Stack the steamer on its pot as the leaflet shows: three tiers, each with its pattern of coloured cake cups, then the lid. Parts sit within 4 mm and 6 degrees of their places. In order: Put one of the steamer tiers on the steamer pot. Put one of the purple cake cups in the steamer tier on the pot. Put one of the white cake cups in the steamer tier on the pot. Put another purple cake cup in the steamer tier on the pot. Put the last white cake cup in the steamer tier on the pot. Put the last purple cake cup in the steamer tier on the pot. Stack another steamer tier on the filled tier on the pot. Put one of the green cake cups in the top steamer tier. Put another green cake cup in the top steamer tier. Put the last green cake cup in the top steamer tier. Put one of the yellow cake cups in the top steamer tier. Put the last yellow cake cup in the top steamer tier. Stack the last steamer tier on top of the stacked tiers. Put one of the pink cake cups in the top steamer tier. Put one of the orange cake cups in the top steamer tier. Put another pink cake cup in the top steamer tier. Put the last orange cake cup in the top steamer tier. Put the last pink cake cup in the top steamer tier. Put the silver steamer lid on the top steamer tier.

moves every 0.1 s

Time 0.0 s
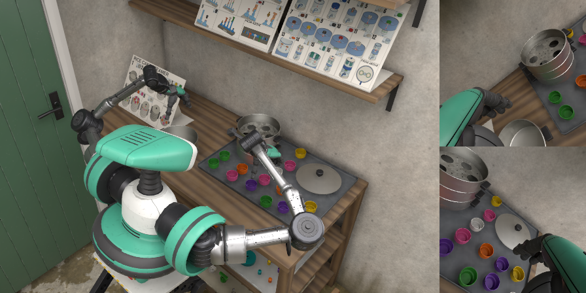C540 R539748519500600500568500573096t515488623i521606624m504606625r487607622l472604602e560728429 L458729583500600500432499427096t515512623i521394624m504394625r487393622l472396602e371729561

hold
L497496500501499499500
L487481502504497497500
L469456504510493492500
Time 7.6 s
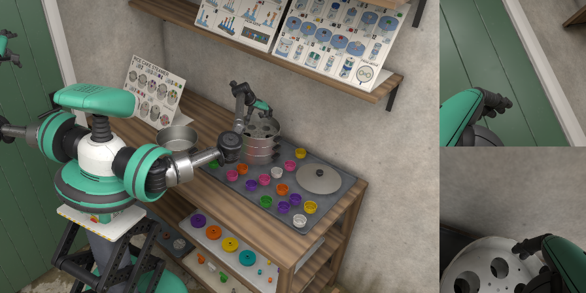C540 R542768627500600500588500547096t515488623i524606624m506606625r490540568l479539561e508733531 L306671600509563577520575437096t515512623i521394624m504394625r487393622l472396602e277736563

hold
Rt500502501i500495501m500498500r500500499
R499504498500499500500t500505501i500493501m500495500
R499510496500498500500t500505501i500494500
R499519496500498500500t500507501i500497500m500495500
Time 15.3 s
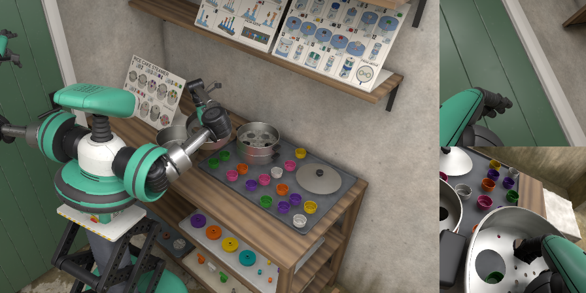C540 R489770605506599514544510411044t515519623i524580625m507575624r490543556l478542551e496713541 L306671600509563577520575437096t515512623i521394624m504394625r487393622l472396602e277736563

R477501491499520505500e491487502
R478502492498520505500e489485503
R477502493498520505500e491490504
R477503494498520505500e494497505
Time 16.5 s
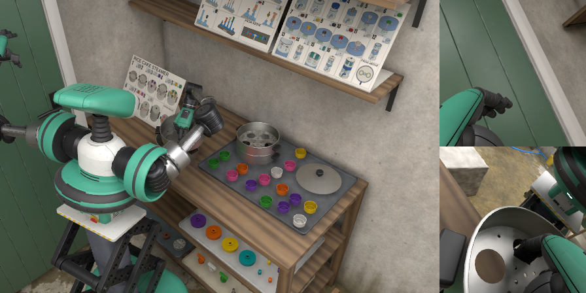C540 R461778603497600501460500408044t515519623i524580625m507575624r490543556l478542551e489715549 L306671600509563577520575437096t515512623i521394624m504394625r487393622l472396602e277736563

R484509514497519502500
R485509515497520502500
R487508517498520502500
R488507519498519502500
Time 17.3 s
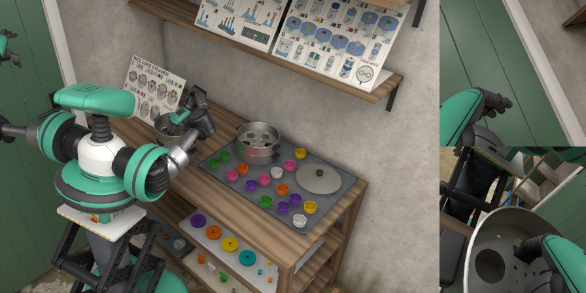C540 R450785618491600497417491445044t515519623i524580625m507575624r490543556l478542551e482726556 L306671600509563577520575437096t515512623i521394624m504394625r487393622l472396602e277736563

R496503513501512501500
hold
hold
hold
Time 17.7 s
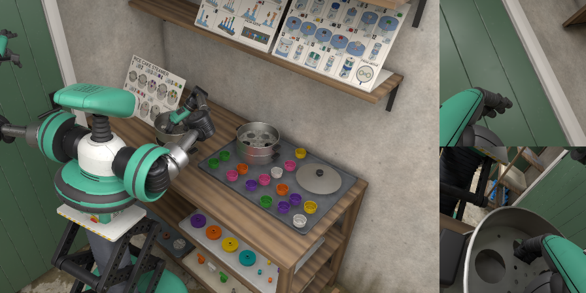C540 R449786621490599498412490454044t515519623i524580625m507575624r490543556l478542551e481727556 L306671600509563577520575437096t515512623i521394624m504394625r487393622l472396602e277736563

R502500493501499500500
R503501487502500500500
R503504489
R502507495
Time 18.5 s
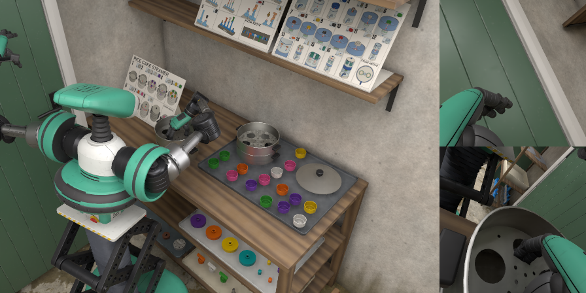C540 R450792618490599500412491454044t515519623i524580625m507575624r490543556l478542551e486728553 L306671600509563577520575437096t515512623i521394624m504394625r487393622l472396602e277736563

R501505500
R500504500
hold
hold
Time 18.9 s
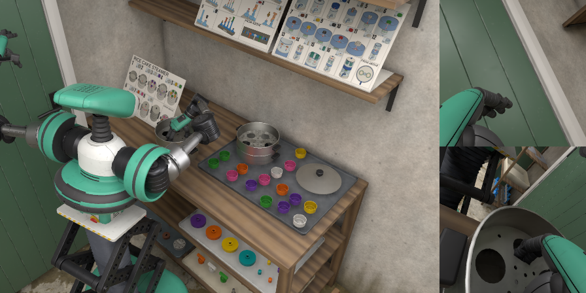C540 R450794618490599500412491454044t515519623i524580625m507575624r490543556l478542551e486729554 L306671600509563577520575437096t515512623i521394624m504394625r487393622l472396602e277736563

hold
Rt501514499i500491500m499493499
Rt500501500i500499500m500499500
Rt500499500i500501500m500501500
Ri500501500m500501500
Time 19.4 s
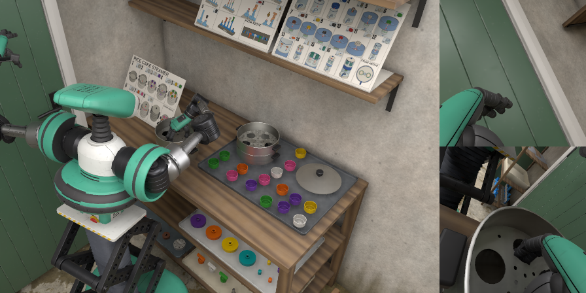C540 R450793618490599500412491454050t515515623i523582625m507576625r490543556l478542551e486729554 L306671600509563577520575437096t515512623i521394624m504394625r487393622l472396602e277736563

Rt500500499i500501500m500502500
Rt500499500i500502500m500502500
Rt500492501i500508500m499511500r500499504l500499503
Rt500484501i500513500m499519500
Rt500482501i500512501m499519500r500498506l501498506
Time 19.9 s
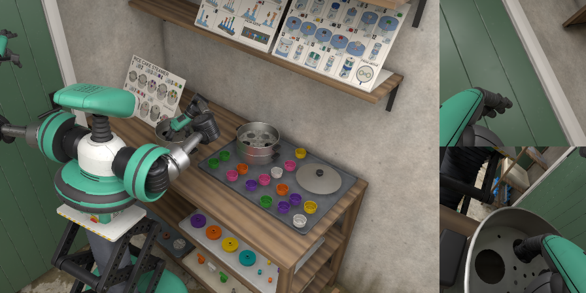C540 R450793618490599500412491454068t515507624i523591625m507588625r490542559l478541553e486729554 L306671600509563577520575437096t515512623i521394624m504394625r487393622l472396602e277736563

Rt500489500i500507500m500510500r500500504l500499503
Rt500497500i500501500m500502500r500501503l500500503
Rr500500502l500500502
hold
Rr500499501
Rr500499501l501500501
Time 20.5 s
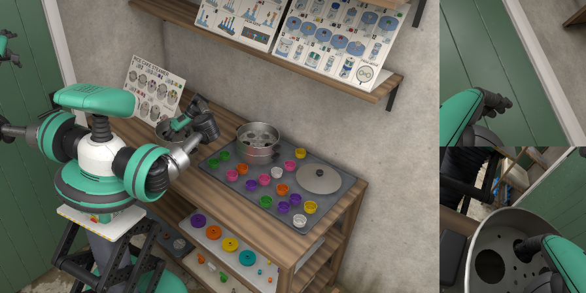C540 R450793618490599500412491454086t515496624i523597625m507598625r490541565l479540559e486729554 L306671600509563577520575437096t515512623i521394624m504394625r487393622l472396602e277736563

Rr500499501
Rr500499501
Rr500500501l500499501
R500497499
R500492499
R500484500
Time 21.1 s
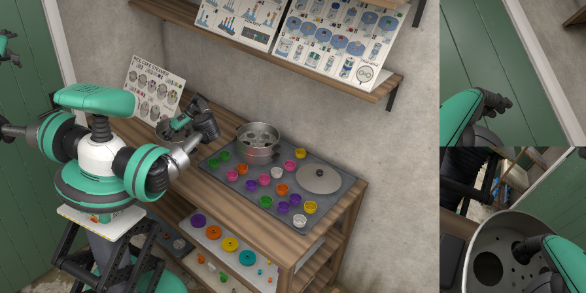C540 R450792618490599500412491454086t515496624i523597625m507598625r490540566l479539560e487728553 L306671600509563577520575437096t515512623i521394624m504394625r487393622l472396602e277736563

R500475500
R500468500
R500466500
R500468500
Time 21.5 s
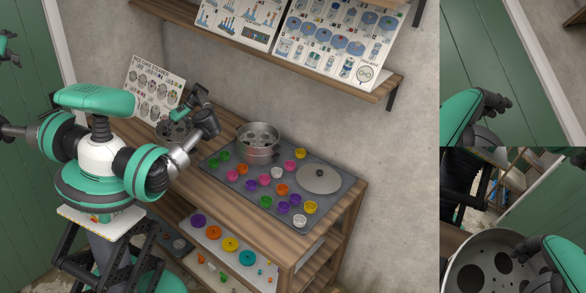C540 R450778618490600500412491454086t515496624i523597625m507598625r490540566l479539560e487722552 L306671600509563577520575437096t515512623i521394624m504394625r487393622l472396602e277736563

R500476500
R500489500
hold
hold
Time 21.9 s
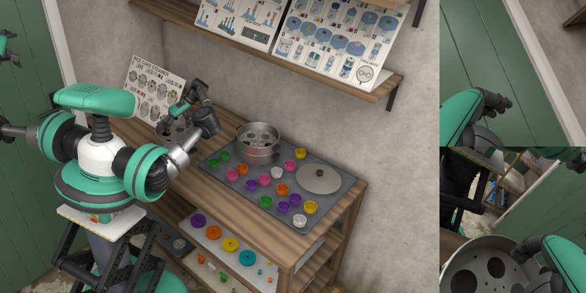C540 R450774618490600500412491454086t515496624i523597625m507598625r490540566l479539560e487720552 L306671600509563577520575437096t515512623i521394624m504394625r487393622l472396602e277736563

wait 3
R500500500
hold
hold
Rm500499500
Rt500498500i498503500m499486498
Rt500495500i495506500m498460483
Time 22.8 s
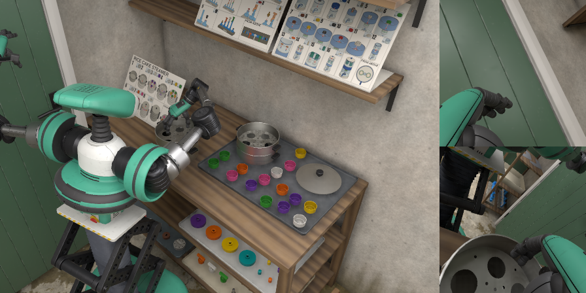C540 R450774618490600500412491454083t515495624i522600625m506587624r490540566l479539560e487720552 L306671600509563577520575437096t515512623i521394624m504394625r487393622l472396602e277736563

Rt500493499i493507499m499454464
Rt500494499i494505499m501466454
hold
hold
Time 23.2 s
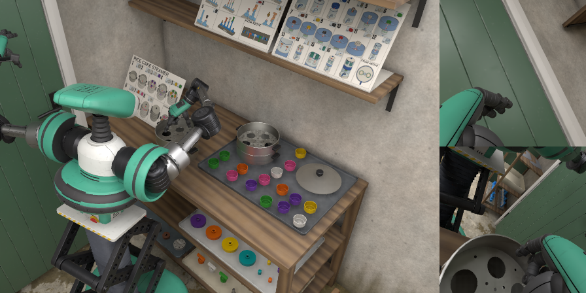C540 R450774618490600500412491454072t515488623i515605624m506544576r490540566l479539560e487720552 L306671600509563577520575437096t515512623i521394624m504394625r487393622l472396602e277736563

hold
hold
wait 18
R499500501500500501500
R496498502501503503500e502498498
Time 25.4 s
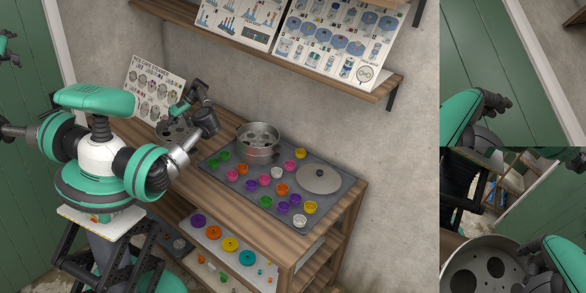C540 R450774618489599500412490454072t515488623i515606623m506544575r490540566l479539560e487720552 L306671600509563577520575437096t515512623i521394624m504394625r487393622l472396602e277736563

R493496504502506506500e505497495
R491494506503510509500e510499492
R489491508504513512500e514499488
R487487509504517515500e518498484
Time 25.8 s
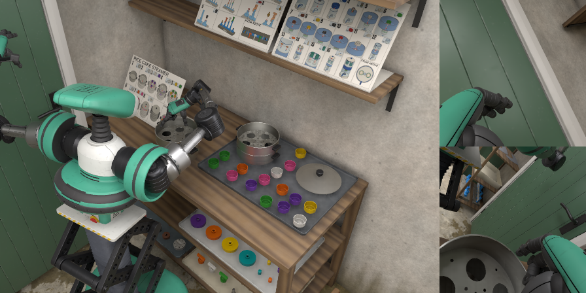C540 R445771621476597508408479468072t515488623i515606623m506544575r490540566l479539560e490719549 L306671600509563577520575437096t515512623i521394624m504394625r487393622l472396602e277736563

R486481512504521518500e520498482
R488475514503525521500e522498479
R492470515501528523500e524500474
R498466516499531525500e525502472
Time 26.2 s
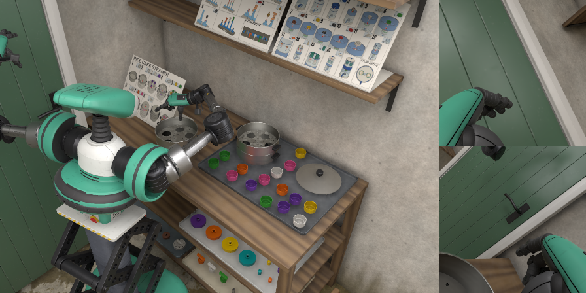C540 R439760628454586523412452501072t515488623i515606623m506544575r490540566l479539560e499719541 L306671600509563577520575437096t515512623i521394624m504394625r487393622l472396602e277736563

R505463516496534526500e525500468
R513464515493536527500e524500466
R522467512490537528500e523502464
R529472508487537528500e521505464
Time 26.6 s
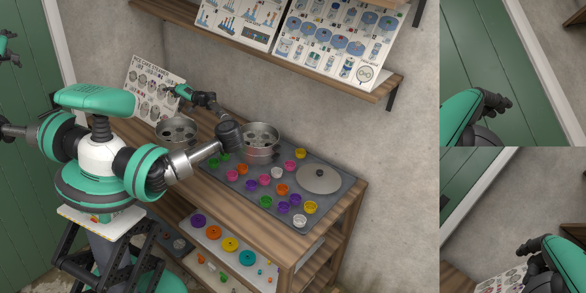C540 R445745635441569542449428546072t515488623i515606623m506544575r490540566l479539560e508718527 L306671600509563577520575437096t515512623i521394624m504394625r487393622l472396602e277736564

R533481502483536527500e519505462
R536491495480534526500e516504462
R536500489479532525500
R533508482478529523500
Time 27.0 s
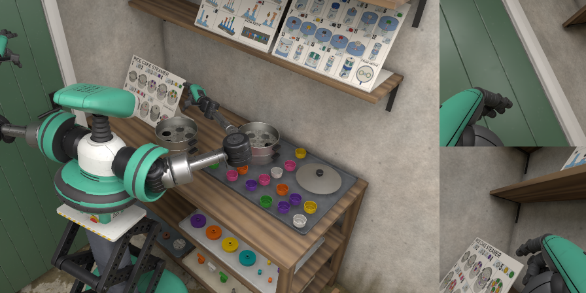C540 R460742632439560552506438578072t515488623i515606623m506544575r490540566l479539560e515720511 L306671600509563577520575437096t515512623i521394624m504394625r487393622l472396602e277736563

R528515476476526521500
R522519472476523518500e505503469
R516522470477520516500e504507472
R511524469479516513500e503507474
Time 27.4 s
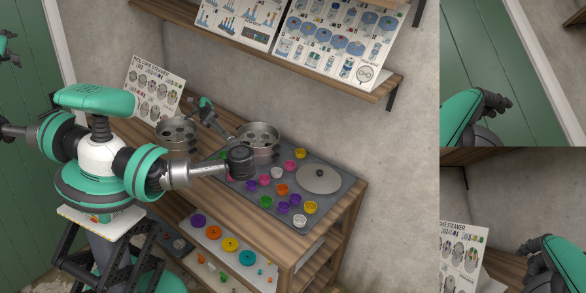C540 R468750621440561551546473585072t515488623i515606623m506544575r490540566l479539560e518723497 L306671600509563577520575437096t515512623i521394624m504394625r487393622l472396602e277736563

R506521470481513511500
R503517473484510509500
R501513478487507506500
R500510485491504504500
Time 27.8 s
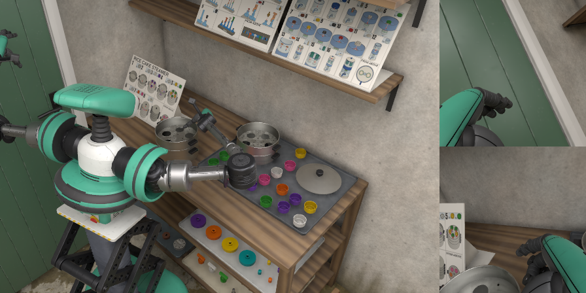C540 R470758610439564546559498581072t515488623i515606623m506544575r490540566l479539560e518725489 L306670600509563577520575437096t515512623i521394624m504394625r487393622l472396602e277736564

R499506492495502502500
hold
hold
hold
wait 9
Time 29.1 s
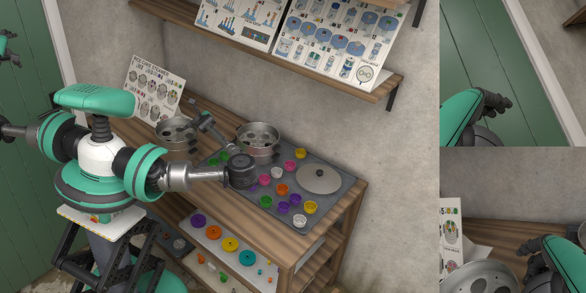C540 R470759609439565545560500580072t515488623i515606623m506544575r490540566l479539560e518725488 L306671600509563577520575437096t515512623i521394624m504394625r487393622l472396602e277736564

hold
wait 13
R514505492497503496500t500502501i500492502
R529511484494507493500t500507501i500485502
R541514481492510491500t500512501i500483501
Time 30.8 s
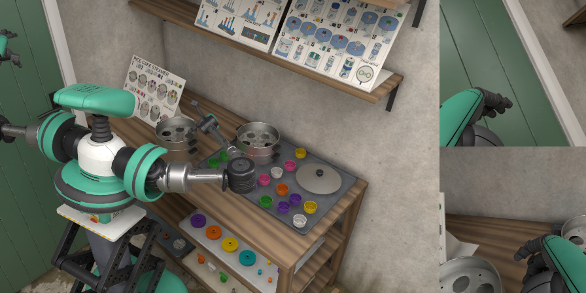C540 R478762605446571545565501576062t515492624i515594625m506544575r490540566l479539560e517726484 L306671600509563577520575437096t515512623i521394624m504394625r487393622l472396602e277736564

R547514482491511490500t500513501i500488500
R550514484490511489500i500495500
R550515484489511490500i500498500
R549515484488511490500t500503498
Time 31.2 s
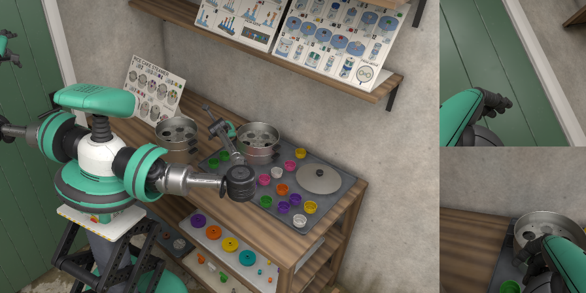C540 R499769597465584541577501564046t515504625i515586625m506544575r490540566l479539560e517728478 L306671600509563577520575437096t515512623i521394624m504394625r487393622l472396602e277736564

R549514483488512490500t500499500i500496500e500498497
R549513482488512491500t500510500i500486499m500500497r500500498l500501498e499498497
R549513480488512492500t500504500i500501500m500500499r500500501l501500500e500499497
R547515477487511492500t500508499i500497500r500500499l500500499
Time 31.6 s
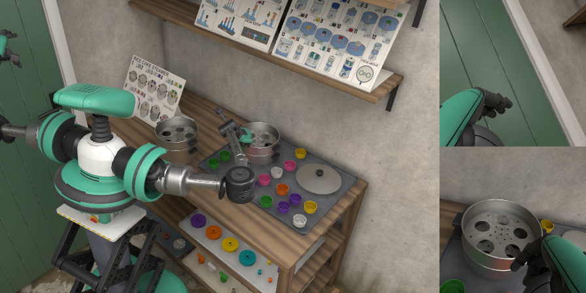C540 R521775589482593530586501550037t515510625i515580625m506544573r490540566l479539559e516728476 L306671600509563577520575437096t515512623i521394624m504394625r487393622l472396602e277736563

R546515475487511492500t500498499i500508500m500500501r500500501l500500501
R545514473487511493500t500498500m500500501
R543515471487512494500i500505500
R542515469486512494500
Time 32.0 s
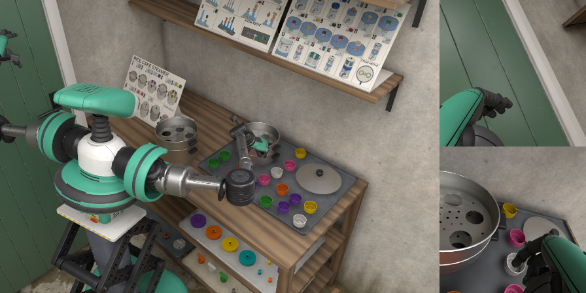C540 R540782577494599514594501535041t515509624i515585625m506544574r490540566l478539560e516729474 L306671600509563577520575437096t515512623i521394624m504394625r487393622l472396602e277736563

R540515467486512494500
R539515465486511495500
R537515463486511496500e501500501
R536516462485512497500e501498503
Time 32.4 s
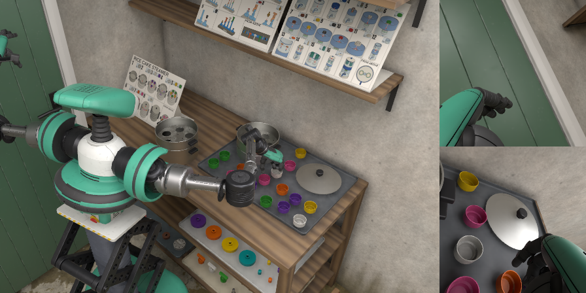C540 R556788561501600494598500519041t515509625i515586625m506544574r490540566l478539560e516730474 L306670600509563577520575437096t515512623i521394624m504394625r487393622l472396602e277736563

R535516462486511497500
R535517461488509498500
R535516461490507498500
R533515464494505499500
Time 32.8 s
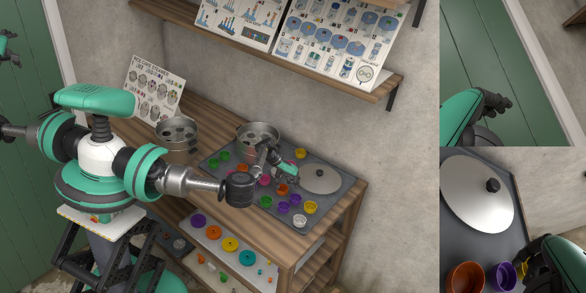C540 R571795544501598478600500506041t515509625i515586625m506544574r490540566l478539560e516731474 L306671600509563577520575437096t515512623i521394624m504394625r487393622l472396602e277736564

R528513471
R517507483
R506502494
hold
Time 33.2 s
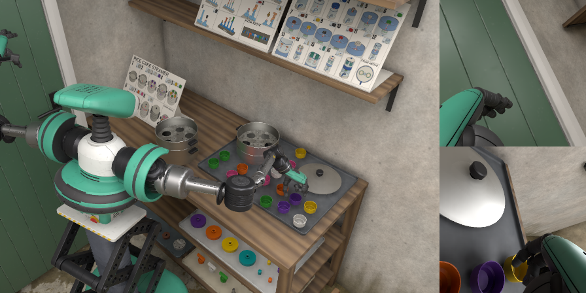C540 R578798538501597478600500505041t515509625i515586625m506544574r490540566l478539560e515732471 L306670600509563577520575437096t515512623i521394624m504394625r487393622l472396602e277736564

hold
hold
R504501505
R507502510
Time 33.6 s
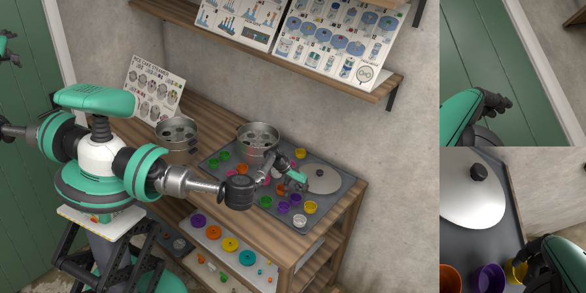C540 R579799539501597478600500506041t515509625i515586625m506544574r490540566l478539560e515732472 L306670599509563577520575437096t515512623i521394624m504394625r487393622l472396602e277736564

R505505508
R501508503
R500511500
R500513499
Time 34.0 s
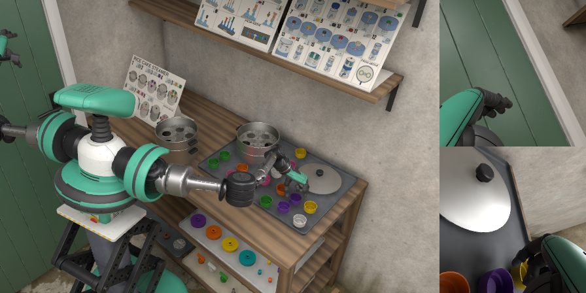C540 R579802541501597478600500505041t515509625i515586625m506544574r490540566l478539560e516732475 L306671600509563577520575437096t515512623i521394624m504394625r487393622l472396602e277736564

R500513499
R500511500
R500507501
R500505500
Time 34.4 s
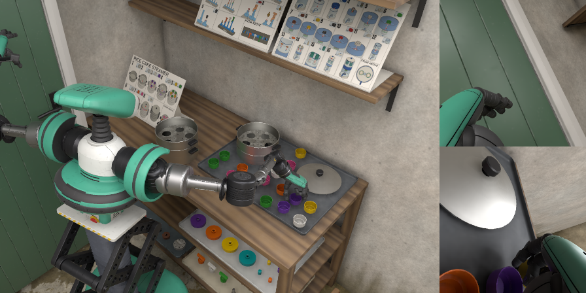C540 R579807541501597478600500505041t515509625i515586625m506544574r490540566l478539560e516733477 L306671600509563577520575437096t515512623i521394624m504394625r487393622l472396602e277736564

hold
hold
R500500500t500503500i500496500
Rt500505500i500494500
Rt500505500
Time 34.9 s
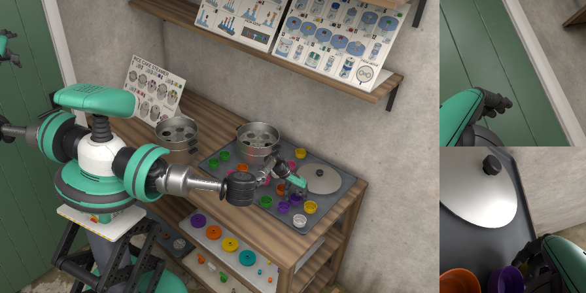C540 R579807541501597478600500505037t515511625i515582625m506544574r490540566l478539560e517733477 L306671600509563577520575437096t515512623i521394624m504394625r487393622l472396602e277736564

Rt500504500i500495500
Rt500503500i500495500
Rt500503500i500495500
Rt500504500i500496500
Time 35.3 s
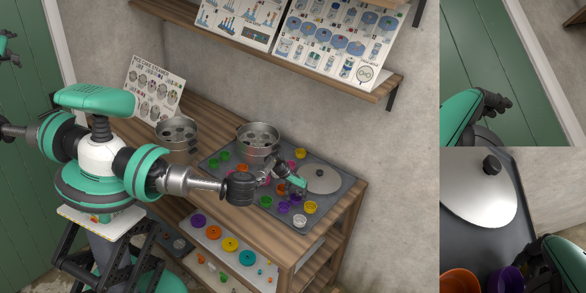C540 R579807541501597478600500505030t515515625i515576625m506544574r490540566l478539560e517733477 L306671600509563577520575437096t515512623i521394624m504394625r487393622l472396602e277736564

Rt500502500i500498500
Rt501508499i501493499m500500498r500500498l501500498
Rt501513498i501487498m500500497r500500497
Rt501514498i501486498m500500497r500500497l501500497
Rt500515497i501485497m500500497r500500497
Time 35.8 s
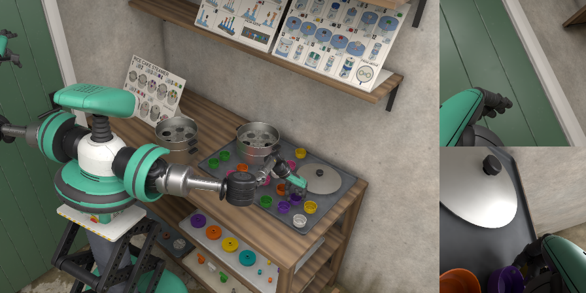C540 R579807541501597478600500505027t515517624i515575625m506544571r490540563l479539558e517733477 L306671600509563577520575437096t515512623i521394624m504394625r487393622l472396602e277736564

Ri502485497m500500497r500500497l501500497
Rm500500497r500500497
Rt501514498m500500497r500500497l500500498
R500498500m500500497r500500497l500500498e500496500
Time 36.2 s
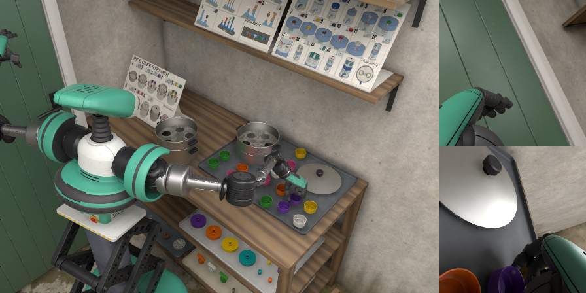C540 R579807541501597478600500505026t515518624i516574625m506544568r490540560l479539554e517733477 L306671600509563577520575437096t515512623i521394624m504394625r487393622l472396602e277736564

R500489500
R498478502500499500500m500500497r500501498l500501498
R491470507500496500500
R482468515500493500500
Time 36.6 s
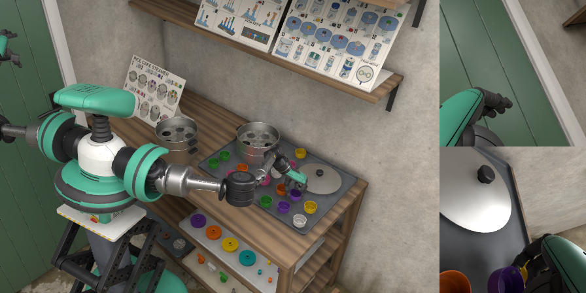C540 R578799542502597478600500508026t515518624i516574625m506544564r491541557l479540552e516731475 L306671600509563577520575437096t515512623i521394624m504394625r487393622l472396602e277736563

R472471524500490500500m500501499r499501499l500501499
R465476529499487500500
R461479531499486500500
R460481531500486501500r500502499l500501499
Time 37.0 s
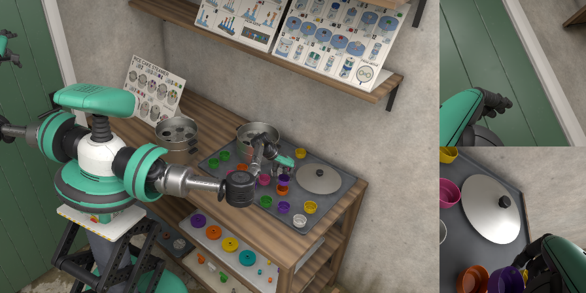C540 R564789553507597478597499525027t515518624i516574625m506545563r490541556l478541551e516730474 L306671600509563577520575437096t515512623i521394624m504394625r487393622l472396602e277736563

R459481531500486501500e502493508
R458482529500486501500e503490510
R457482529500486501500e502490511
R458482528500486501500e502491513
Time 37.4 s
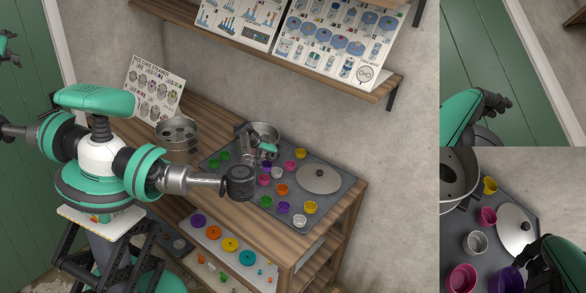C540 R547781565511597480590500544027t515518624i516574625m506545563r490543556l478542550e517727478 L306671600509563577520575437096t515512623i521394624m504394625r487393622l472396602e277736564

R457482529500485500500e502490516
R457483529500485500500e501489518
R456484527500486501500e501489520
R456485527500486501500e500488521
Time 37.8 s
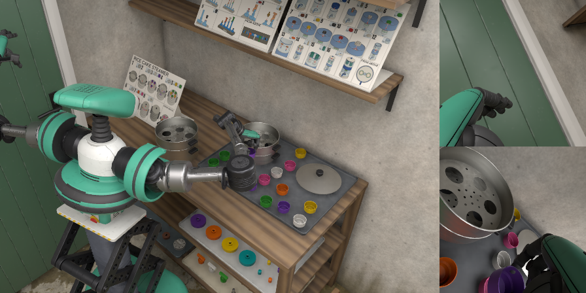C540 R529774577515597482578500562027t515518624i516574625m506545563r490543556l478542550e517722486 L306671600509563577520575437096t515512623i521394624m504394625r487393622l472396602e277736564

R455485527500486501500e499487523
R455486527500486501500e498487525
R455486527501486501500e496486527
R455487527501486500500
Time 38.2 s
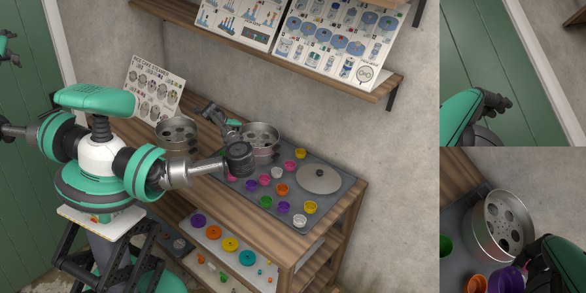C540 R510768589518597485564500577027t515518624i516574625m506545563r490543556l478542550e516717496 L306671600509563577520575437096t515512623i521394624m504394625r487393622l472396602e277736564

R454489527500486500500
R454492528500485501500
R455493529500485501500
R455495529500486501500e488490533
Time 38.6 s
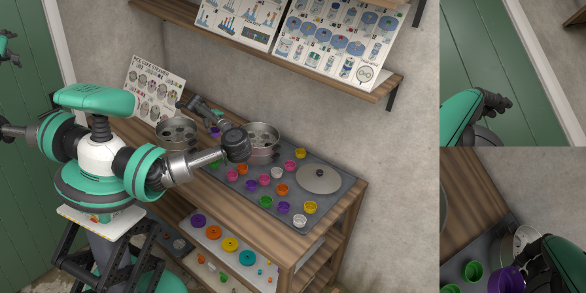C540 R491764601521597489546500589027t515518624i516574625m506545563r490543556l478542550e513712510 L306671600509563577520575437096t515512623i521394624m504394625r487393622l472396602e277736563

R455498529500486500500e486491534
R456501530501486500500e485494533
R458506532501486501500e484498533
R461511533501486501500
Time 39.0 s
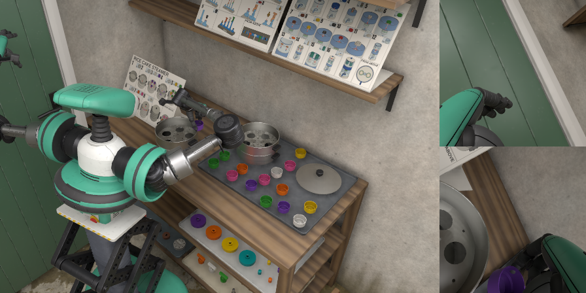C540 R472765614522597493527500596027t515518624i516574625m506545563r490543556l478542550e507710525 L306671600509563577520575437096t515512623i521394624m504394625r487393622l472396602e277736563

R468515531500487500500
R476516527500489500500
R487510516501493501500
R496504505t502514498i501486497
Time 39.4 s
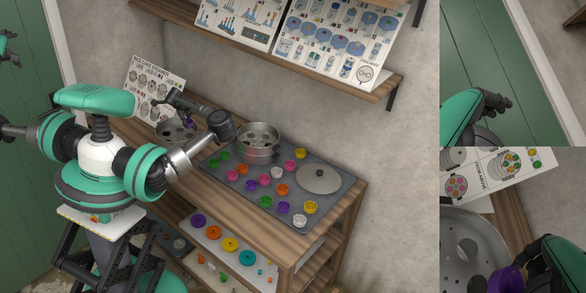C540 R461770625523597496512501599027t515518624i516574625m506545563r490543556l478542550e501713535 L306671600509563577520575437096t515512623i521394624m504394625r487393622l472396602e277736564

R501500500501500500500
hold
hold
hold
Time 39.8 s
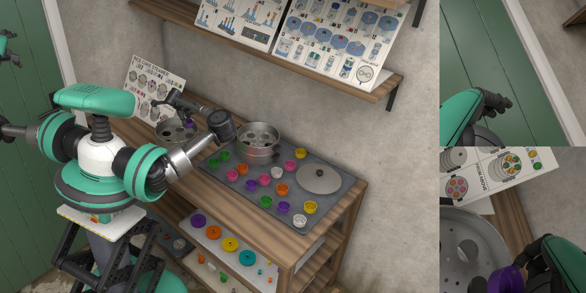C540 R461770625523597497512500599027t516517624i515574625m506545563r490543556l478542550e501713535 L306670600509563577520575437096t515512623i521394624m504394625r487393622l472396602e277736564

hold
R502504501
R503510501
R502517501
